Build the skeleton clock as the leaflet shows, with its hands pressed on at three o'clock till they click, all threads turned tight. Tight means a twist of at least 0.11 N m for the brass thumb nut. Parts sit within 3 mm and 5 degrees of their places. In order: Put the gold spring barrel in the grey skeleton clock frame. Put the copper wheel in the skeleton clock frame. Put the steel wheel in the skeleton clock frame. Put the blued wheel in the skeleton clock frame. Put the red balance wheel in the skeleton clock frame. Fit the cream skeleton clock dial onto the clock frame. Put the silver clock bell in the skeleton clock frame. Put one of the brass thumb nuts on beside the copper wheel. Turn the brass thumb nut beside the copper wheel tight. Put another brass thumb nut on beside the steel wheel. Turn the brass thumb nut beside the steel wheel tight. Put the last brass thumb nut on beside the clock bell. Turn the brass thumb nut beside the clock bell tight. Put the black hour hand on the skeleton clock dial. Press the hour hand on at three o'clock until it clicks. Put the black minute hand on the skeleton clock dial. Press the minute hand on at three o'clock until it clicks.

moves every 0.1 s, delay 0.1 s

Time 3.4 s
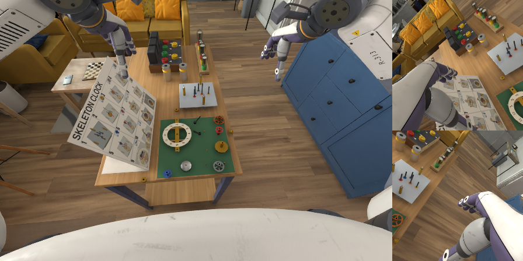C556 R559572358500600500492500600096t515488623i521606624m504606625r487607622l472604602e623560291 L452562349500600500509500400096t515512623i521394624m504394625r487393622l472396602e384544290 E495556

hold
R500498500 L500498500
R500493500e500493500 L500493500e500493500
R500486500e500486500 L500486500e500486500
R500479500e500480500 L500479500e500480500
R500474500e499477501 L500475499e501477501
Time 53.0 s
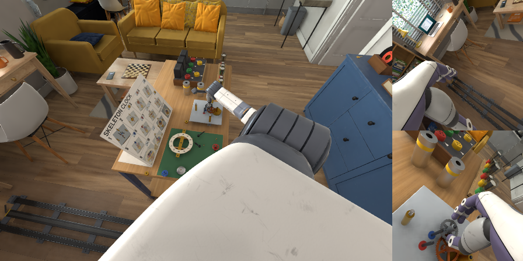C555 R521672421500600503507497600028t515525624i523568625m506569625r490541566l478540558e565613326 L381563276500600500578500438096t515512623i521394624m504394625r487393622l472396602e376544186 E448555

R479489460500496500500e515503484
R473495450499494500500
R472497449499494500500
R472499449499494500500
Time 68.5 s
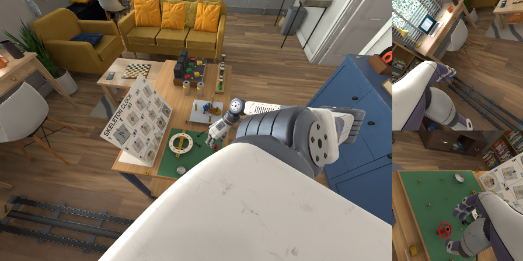C555 R527672348499600500413500450046t515516624i523577626m506577625r490540566l478539559e599587314 L381562276500600500578500438096t515512623i521394624m504394625r487393622l472396602e376544186 E448555

hold
hold
R500507499
R500515500
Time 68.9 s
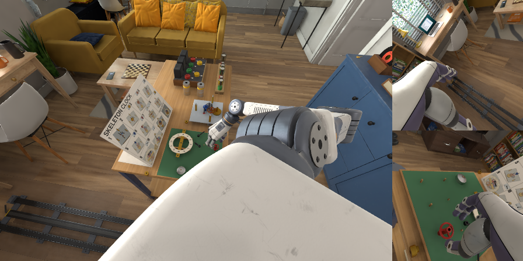C555 R526673347499600500414499449046t515516624i523577626m506577625r490540566l478539559e598588314 L381562276500600500578500438096t515512623i521394624m504394625r487393622l472396602e376544187 E448555

R500517500
R500514500
R500511500
R500508500
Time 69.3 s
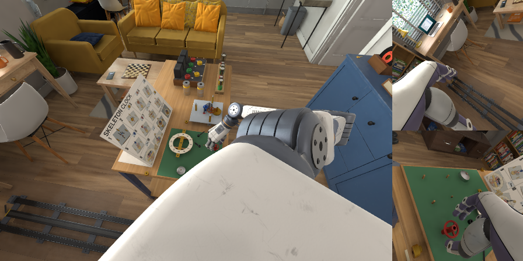C555 R526678347499600500414499449046t515516624i523577626m506577625r490540566l478539559e597591314 L381563276500600500578500438096t515512623i521394624m504394625r487393622l472396602e376544186 E448555

R500504500
R500502500
hold
hold
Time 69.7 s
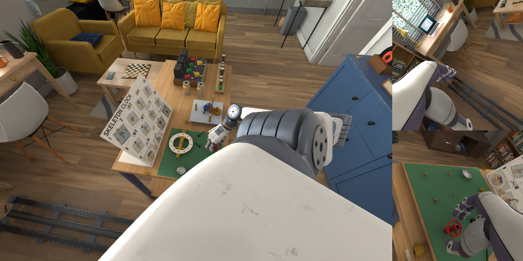C555 R526681347499600500414499449046t515516624i523577626m506577625r490540566l478539559e596593314 L381563276500600500578500438096t515512623i521394624m504394625r487393622l472396602e376544186 E448555

hold
Rt500505500i500494500m501495500
hold
Rt500505500i500494500m500495500
Rt500504500i500494500m500495500
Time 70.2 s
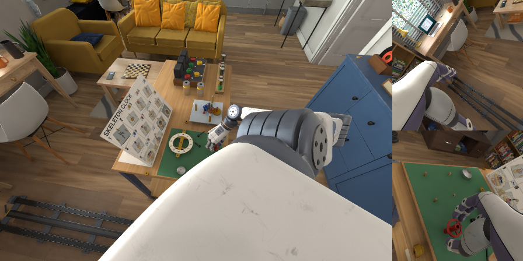C555 R526681347499600500414499449037t515520624i523571626m507573625r490540566l478539559e596593314 L381563276500600500578500438096t515512623i521394624m504394625r487393622l472396602e376544186 E448555

Rt500504500i500494500m500495500
Rt500501500i500498500m500495500
Rt500499500i500499499m500495500
Rt501502500i500496499m500499500
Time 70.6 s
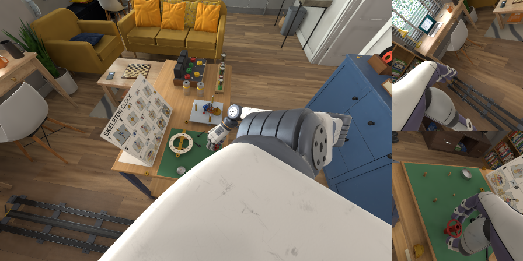C555 R526681347499600500414499449032t515521625i524568626m506568626r490540566l478539559e596593314 L381563276500600500578500438096t515512623i521394624m504394625r487393622l472396602e376544186 E448555

Rt501508499i500494499m500499499r500500499
Rt501511498m500498498r500500497l501500497
R500499500
R500498500i499494499m500496499r500500497
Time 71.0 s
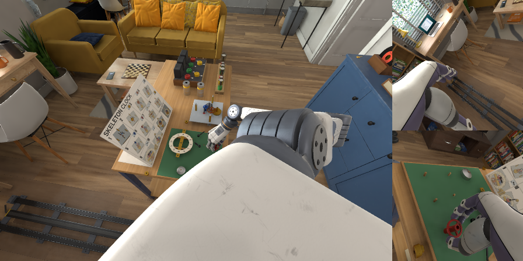C555 R526681347499600500414499449029t515523625i524567626m506567625r490540564l479540558e596593314 L381563276500600500578500438096t515512623i521394624m504394625r487393622l472396602e376544186 E448555

R500495500r500500497l500500498
R500492500l500500498e503492503
R500489500r500500497l500501498
R500487500
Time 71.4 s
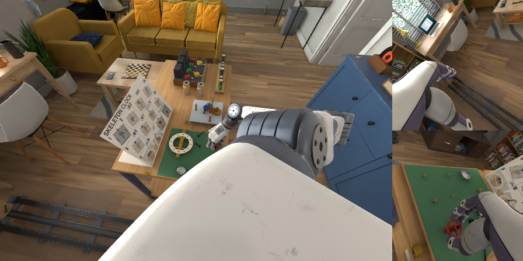C555 R527678347499600500414499449029t515523624i524566626m507567625r490540561l479540555e596591314 L381563276500600500578500438096t515512623i521394624m504394625r487393622l472396602e376544186 E448555

R500485500r500501498l500501498
R500485500t500506499i499496499m500497499
R500488500t500503500m500498500r500501499
R500494500i500498500r500501499
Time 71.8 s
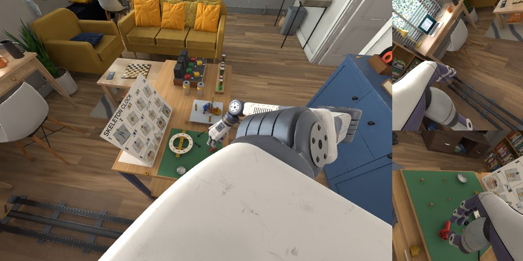C555 R526673347499600500414499449015t516531623i523560625m506563624r490541559l478541553e598587315 L381563276500600500578500438096t515512623i521394624m504394625r487393622l472396602e376544186 E448555

R500498500t499500501i501498501m500497501r500499508l501498507
Rt499501501i501498501m500497501r500499508
Rt500502501i500496500m500496501
Rt500503501i500494500m500495500
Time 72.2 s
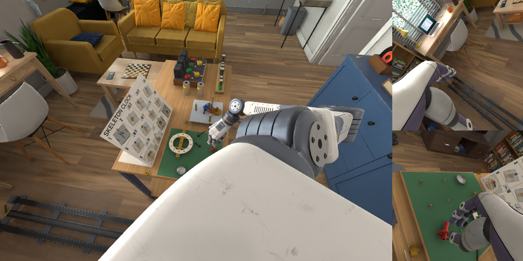C555 R526672347499600500414499449012t515532624i524558626m506560625r490540565l479539559e599587314 L381563276500600500578500438096t515512623i521394624m504394625r487393622l472396602e376544186 E448555

Rt500504500i500494500m500495500
Rt500505500i500495500m500495500
R500500500500501500500t500496500i500505500m500507500
R500498501500506501500t500483500i501522500m500520500
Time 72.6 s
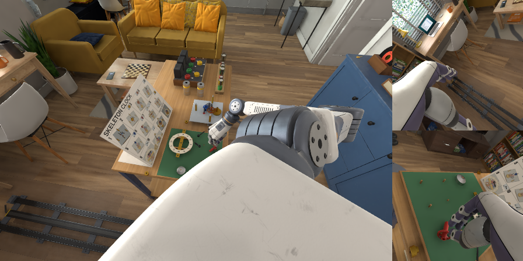C555 R526672347499600500414499449001t515537624i524551626m507554626r490540566l479539560e599587314 L381563276500600500578500438096t515512623i521394624m504394625r487393622l472396602e376544186 E448555

R500496502499511501500t500480500i501524500m500522500
R500496502498515501500i499518500
R499498503498517502500
R500500503498518502500
